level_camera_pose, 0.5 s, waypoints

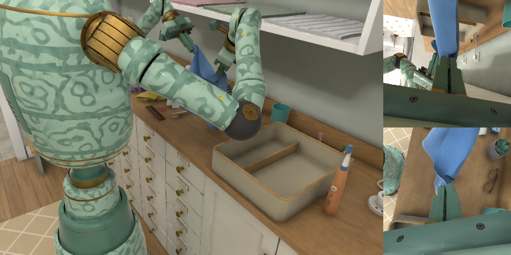R 103 314 932, -21 82 53, 48 -39 79, 2. L 8 277 1071, 55 58 -60, 77 -9 63, 2. Base. Camera 600, 2 49 87, 100 -3 0
R526578483479582553548461579002 L502569518555558440577491563002 B500500500

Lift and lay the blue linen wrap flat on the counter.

R527576482476581554563471572000 L501569519554560441577492563002
